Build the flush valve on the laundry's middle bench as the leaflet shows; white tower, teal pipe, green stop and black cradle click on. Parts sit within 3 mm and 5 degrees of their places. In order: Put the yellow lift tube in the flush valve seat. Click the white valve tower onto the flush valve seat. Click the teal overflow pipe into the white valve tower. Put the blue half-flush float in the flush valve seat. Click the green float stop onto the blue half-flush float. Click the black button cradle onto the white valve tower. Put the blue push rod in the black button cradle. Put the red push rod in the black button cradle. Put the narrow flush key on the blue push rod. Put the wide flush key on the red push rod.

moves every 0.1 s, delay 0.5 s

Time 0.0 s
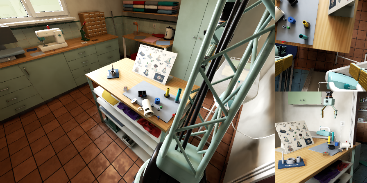C539 R613589416500600500567500574176e557454325

hold
R494498500
R485495501500500500460
R473495503500500500460
R463499504500500500460
R455504505500500500460
R450507504500500500460
R450511505500500501460
R450516504500500502460
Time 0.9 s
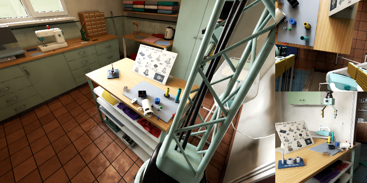C539 R609588416500600500567500574160e556454324

R453523505500500502460
R455528504
R461535504
R468541503
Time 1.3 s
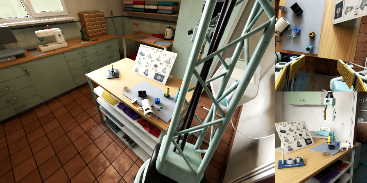C539 R589590418502600500567499574103e547451322

R477542503
R485541502
R492535500
R497528500
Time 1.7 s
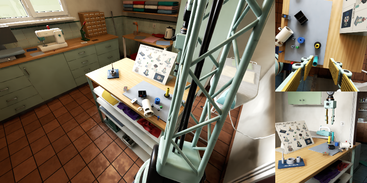C539 R570601420502600499568499574055e541451325

R500519500
R501512500
hold
R500502500
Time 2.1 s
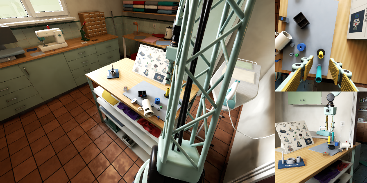C539 R560618421501600499568500574055e539455335

hold
hold
R500501500
R500508500500499500500
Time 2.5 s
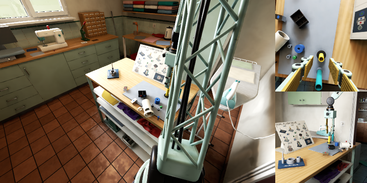C539 R560626421500600499568500574055e541458340

R501516500500499500481
R501522500
R500522500
R500520500
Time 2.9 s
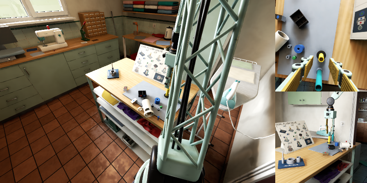C539 R560626421500600500568500574055e541458340

R500516500
R500511500
R500506500
R500502500
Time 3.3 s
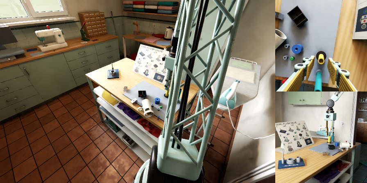C539 R560633421500600500567500574040e542460344

hold
hold
hold
R500500500500500500463
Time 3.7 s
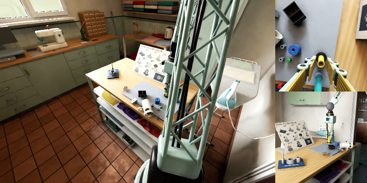C539 R560639421500600500567500574036e543462349

hold
hold
hold
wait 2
R500498500
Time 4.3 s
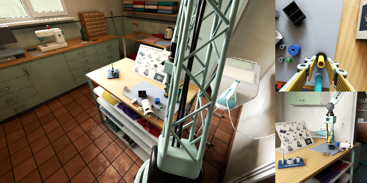C539 R560640421500600500567500574036e543463350

R500489500
R498479501
R494468504
R488462509500499500500
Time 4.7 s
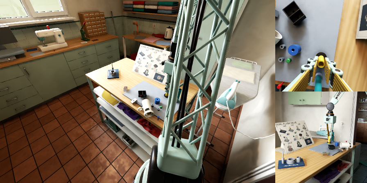C539 R560640421500600500567500574020e543463350

R479460515
R471463522
R465470526499499501500
R462474528
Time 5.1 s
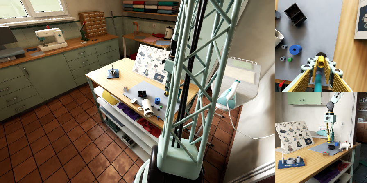C539 R560637421500600500567500574020e542461346

R460479530500499501500
R459481531
R458485532501498502500
R457487532501498502500
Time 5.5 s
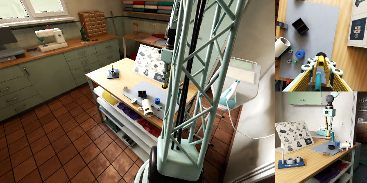C539 R552619428501600501566499575020e536457339

R457489532
R457490532501499501500
R456492532
R455493532501499502500
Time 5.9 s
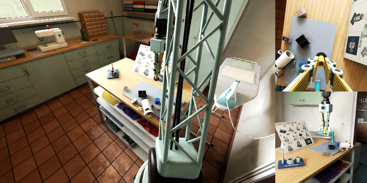C539 R536608440502600500566499576020e529458342

R456495533501498502500
R456496533
R456497533501499501500
R456498533501499501500
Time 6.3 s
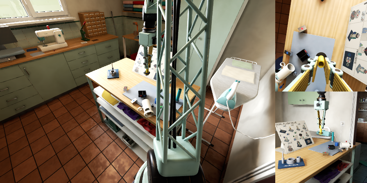C539 R517603453501600500564499577020e521462350

R456499533
R455500533
R455501533502499501500
R456502534502498501500
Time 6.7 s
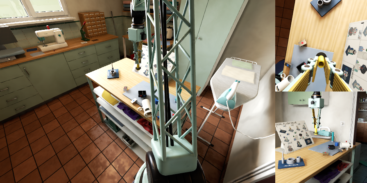C539 R499600467501600499563500578020e513468360

R456504534
R456505533501499502500
R455507533
R456508533502499501500
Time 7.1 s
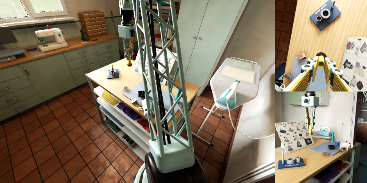C539 R480598481501600499562500579020e503478372

R456510533502498501500
R457512532
R462516529501499501500
R468519524501499501500
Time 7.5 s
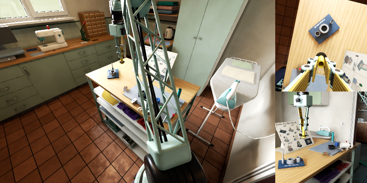C539 R462599495501600499560500580020e493491384

R479521517
R488520510
R495516504
R498510501
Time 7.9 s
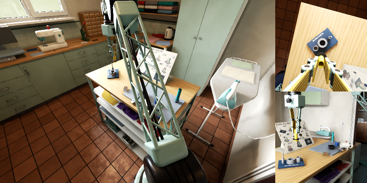C539 R443601509501600499559500581020e481510398

R500504500
R500501500
hold
hold
